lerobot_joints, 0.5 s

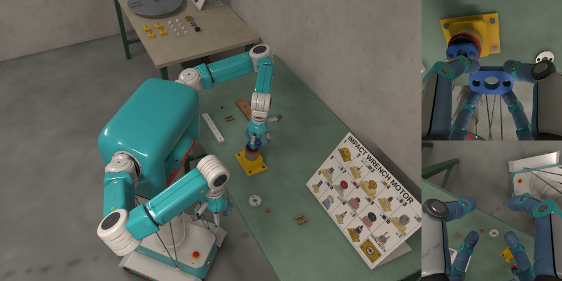R joints 104 78 -66 104 118 -108 -69, 399 -299 334, 0 0 -100, -56 83 0, 51, tips 0 -32 123, 33 0 123, 0 32 123, -33 0 123. L joints 95 59 -72 117 -75 90 74, 388 170 192, 0 -1 -100, 100 -7 0, 41, tips 0 27 123, 27 0 123, 0 -27 123, -27 0 123. Torso joints 403. Base. Camera 650 -861 1329, -28 62 -73, 92 40 -2
{"right_j1.pos": 104.4, "right_j2.pos": 77.9, "right_j3.pos": -66.2, "right_j4.pos": 104.1, "right_j5.pos": 117.7, "right_j6.pos": -107.6, "right_j7.pos": -69.3, "right_grip.pos": 41, "right_thumb_x.pos": 0.0, "right_thumb_y.pos": -32.4, "right_thumb_z.pos": 123.1, "right_index_x.pos": 32.8, "right_index_y.pos": 0.0, "right_index_z.pos": 123.3, "right_middle_x.pos": 0.0, "right_middle_y.pos": 32.2, "right_middle_z.pos": 123.3, "right_ring_x.pos": -32.6, "right_ring_y.pos": 0.0, "right_ring_z.pos": 123.4, "left_j1.pos": 95.1, "left_j2.pos": 59.2, "left_j3.pos": -71.6, "left_j4.pos": 116.9, "left_j5.pos": -74.9, "left_j6.pos": 89.9, "left_j7.pos": 74.3, "left_grip.pos": 32, "left_thumb_x.pos": 0.0, "left_thumb_y.pos": 27.1, "left_thumb_z.pos": 122.8, "left_index_x.pos": 27.5, "left_index_y.pos": 0.0, "left_index_z.pos": 123.2, "left_middle_x.pos": 0.0, "left_middle_y.pos": -27.2, "left_middle_z.pos": 122.6, "left_ring_x.pos": -27.0, "left_ring_y.pos": 0.0, "left_ring_z.pos": 122.7, "t1.pos": 403.5, "forward.pos": 0.0, "left.pos": 0.0, "turn_left.pos": 0.0}

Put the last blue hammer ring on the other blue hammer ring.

{"right_j1.pos": 104.3, "right_j2.pos": 78.0, "right_j3.pos": -66.2, "right_j4.pos": 104.2, "right_j5.pos": 117.7, "right_j6.pos": -107.6, "right_j7.pos": -69.4, "right_grip.pos": 41, "right_thumb_x.pos": 0.0, "right_thumb_y.pos": -32.4, "right_thumb_z.pos": 123.0, "right_index_x.pos": 32.1, "right_index_y.pos": 0.0, "right_index_z.pos": 123.3, "right_middle_x.pos": 0.0, "right_middle_y.pos": 31.9, "right_middle_z.pos": 123.2, "right_ring_x.pos": -32.3, "right_ring_y.pos": 0.0, "right_ring_z.pos": 123.4, "left_j1.pos": 95.1, "left_j2.pos": 59.0, "left_j3.pos": -71.6, "left_j4.pos": 116.5, "left_j5.pos": -75.0, "left_j6.pos": 90.0, "left_j7.pos": 74.0, "left_grip.pos": 21, "left_thumb_x.pos": 0.0, "left_thumb_y.pos": 17.2, "left_thumb_z.pos": 119.3, "left_index_x.pos": 11.5, "left_index_y.pos": 0.0, "left_index_z.pos": 117.3, "left_middle_x.pos": 0.0, "left_middle_y.pos": -12.7, "left_middle_z.pos": 117.3, "left_ring_x.pos": -12.7, "left_ring_y.pos": 0.0, "left_ring_z.pos": 117.5, "t1.pos": 403.5, "forward.pos": -4.7, "left.pos": -5.8, "turn_left.pos": 7.4}
